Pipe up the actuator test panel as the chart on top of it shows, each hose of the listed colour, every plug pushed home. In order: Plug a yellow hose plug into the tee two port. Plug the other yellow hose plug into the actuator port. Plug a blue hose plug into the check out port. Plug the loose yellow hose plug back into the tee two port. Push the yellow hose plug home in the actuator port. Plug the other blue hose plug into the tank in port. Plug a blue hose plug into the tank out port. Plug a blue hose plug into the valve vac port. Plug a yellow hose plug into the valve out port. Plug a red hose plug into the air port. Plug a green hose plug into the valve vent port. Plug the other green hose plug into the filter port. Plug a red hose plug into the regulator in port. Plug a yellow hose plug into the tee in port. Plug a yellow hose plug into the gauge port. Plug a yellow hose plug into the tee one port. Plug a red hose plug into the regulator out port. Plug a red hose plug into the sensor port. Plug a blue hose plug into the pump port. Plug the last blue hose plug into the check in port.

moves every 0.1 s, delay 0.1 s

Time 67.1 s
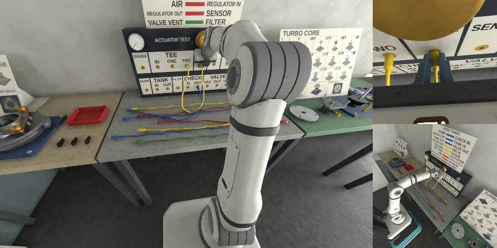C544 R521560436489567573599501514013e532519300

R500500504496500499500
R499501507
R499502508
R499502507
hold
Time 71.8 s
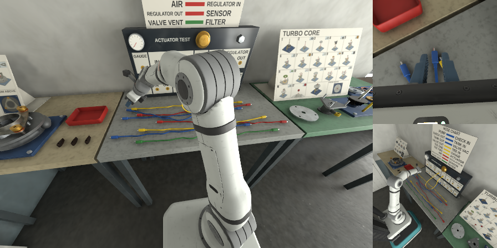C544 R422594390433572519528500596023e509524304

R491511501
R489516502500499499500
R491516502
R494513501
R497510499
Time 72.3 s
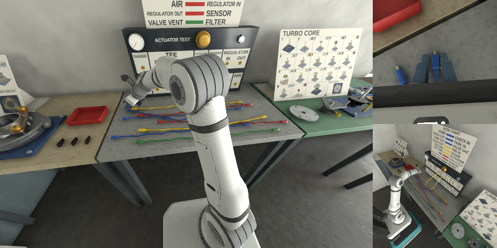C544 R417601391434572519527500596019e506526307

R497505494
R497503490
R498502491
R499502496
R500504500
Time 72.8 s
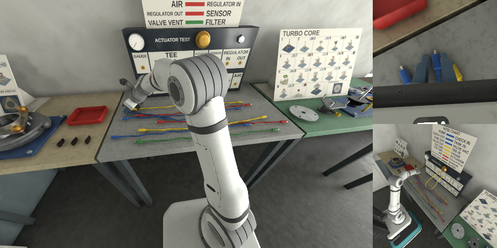C544 R416604388433572519527500596019e505526307

R500505500
hold
R500501500
hold
R500500500500500500481
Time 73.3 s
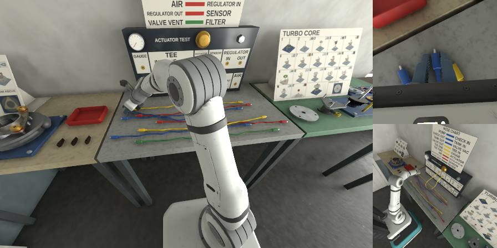C544 R416605388433572519527500596019e505526307

hold
hold
hold
hold
hold
R501489500
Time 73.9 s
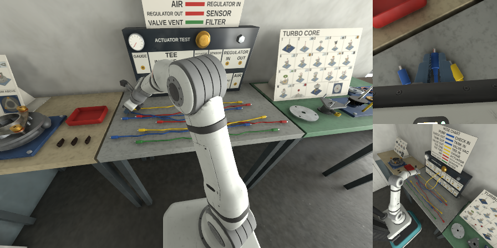C544 R416605388433572519527500596013e505526307

R501478501500501500500
R506470502500506500500
R510470504500512500500
R516474506500516500500
R521480508500518500500
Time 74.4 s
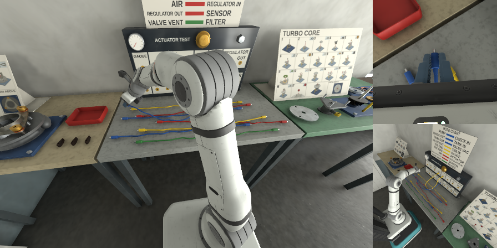C544 R419593389436572526538500592013e508524302

R524486510500518500500
R526489510500518499500
R527493511500519499500
R528495511500519499500
R528497510500519499500
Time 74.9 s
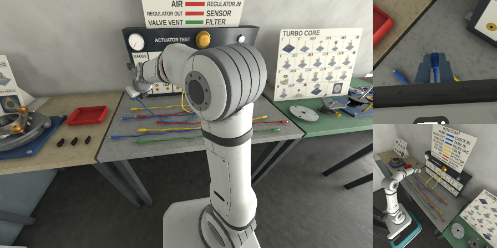C544 R432587394449573546567500574013e514520295

R527498511500519499500
R526499512500519500500
R526499514500519500500
R525500516500519500500
R523500519500519500500
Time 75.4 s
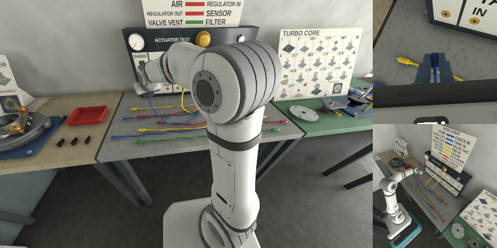C544 R448586402470573561590500545013e516518292

R520501522500519500500
R518503524499518499500
R513504527499516499500
R507506529500512500500
R502506526501507500500
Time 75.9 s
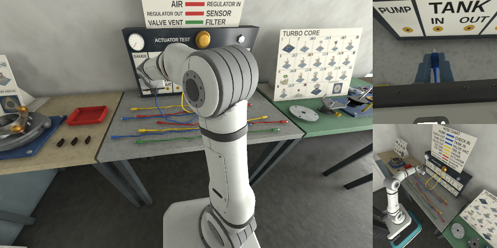C544 R455588414488574566598500518013e513521298

R499504520
R499502511
hold
hold
hold
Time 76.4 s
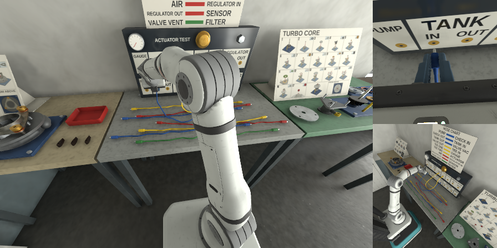C544 R455589421491573567599500514013e510524305

hold
hold
hold
hold
hold
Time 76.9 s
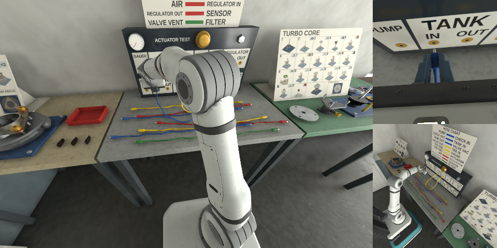C544 R455589421491573567599500514013e510524305

R499505502501500500500
R499510504502500501500
R498510505
R499506505501499500500
R499502506
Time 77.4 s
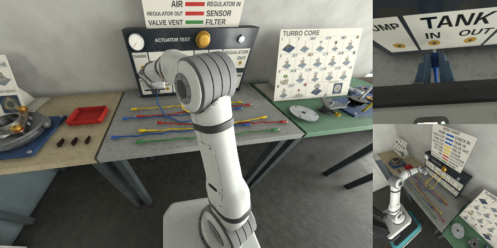C544 R455593422490572569599500514013e509525306

R499501507
R499500507
R499501508
R499501508
R498501509
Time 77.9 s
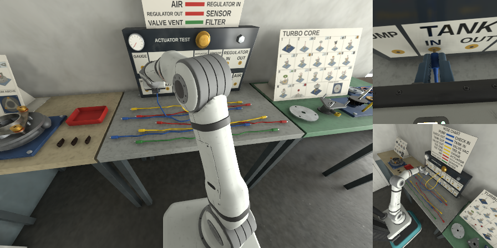C544 R454593426490572569599500515013e508526309

R498501510
R498502511
hold
hold
R499501503
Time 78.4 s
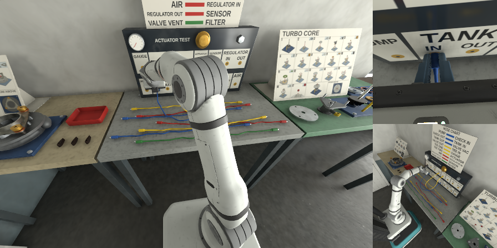C544 R454593428490572568599500515013e507528311

R500500499
hold
hold
R500500499500500500510
hold
hold
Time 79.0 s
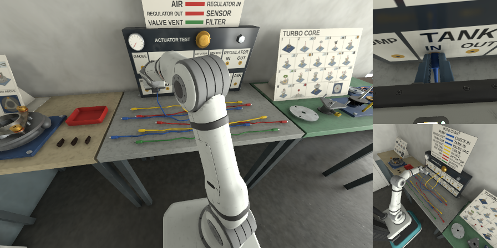C544 R454593427490572569599500515013e507527310

R500500499
hold
hold
R501492492
R502484484
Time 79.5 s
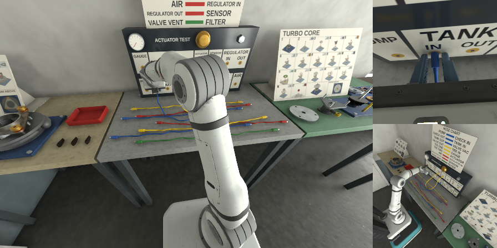C544 R454593427490572569599500515023e507527310

R500478475500496501500
R498479472500492501500
R496483473500487500500
R493489477500483500500
R492494480499481500500
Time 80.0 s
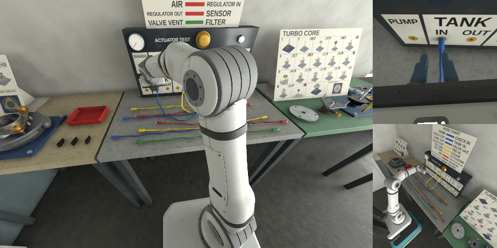C544 R453584414480571567596500529023e513521299

R491494480499481500500
R490495480500482500500
R489497480500482500500
R488498480500481500500
R488499480500481500500
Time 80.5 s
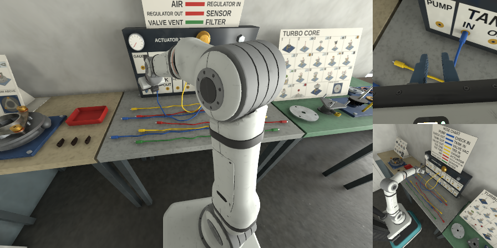C544 R448581404458571556581500559023e518518293

R487500481500481500500
R487500481499481500500
R486501481499481500500
R486501481500481500500
R486501482500481500500
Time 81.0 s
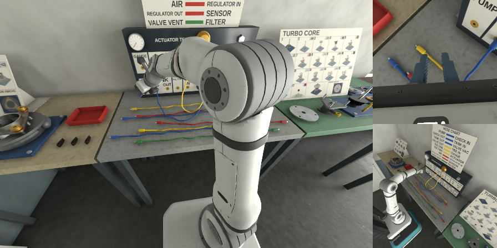C544 R440582392441572537553500585023e520518292

R486502482500481500500
R486503482500481500500
R486504482500481500500
R486505482500481500500
R485507483499481500500
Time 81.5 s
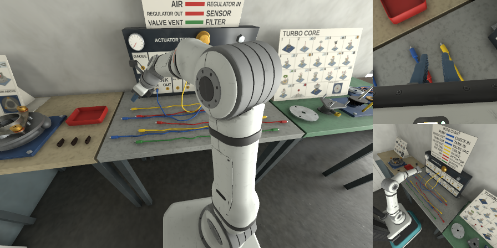C544 R434583384432572517524500597023e518519294

R485508484499482500500
R486510485500482500500
R486512485500483500500
R487516487500485500500
R488519492499491500500
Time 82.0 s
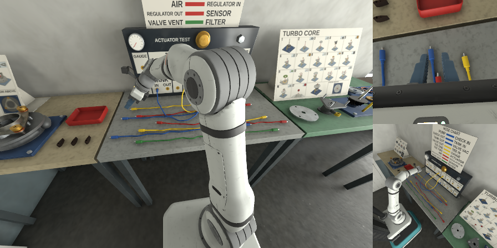C544 R426588375431572494492500600023e513522301

R491517496500496500500
R495511498
hold
hold
hold
R496506499499501500500
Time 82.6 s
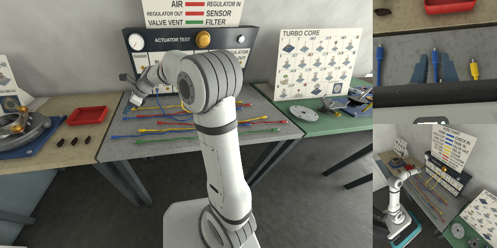C544 R423594374431572490486500599023e510524304

R491513498499502501500
R489520498500502500500
R492521498500502500500
R495517498
R498513499
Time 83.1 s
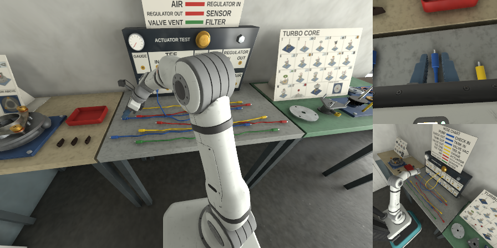C544 R419602373431572492489501599023e508525306

hold
hold
hold
R500500500500500500477
hold
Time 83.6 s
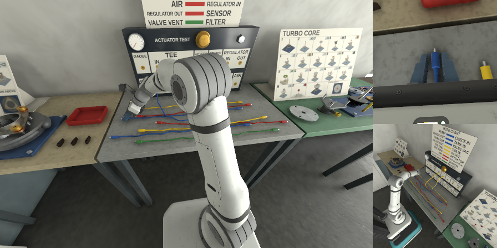C544 R418605373431572492489501599023e507526307

hold
hold
hold
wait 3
R501489501
R502478501500501500500
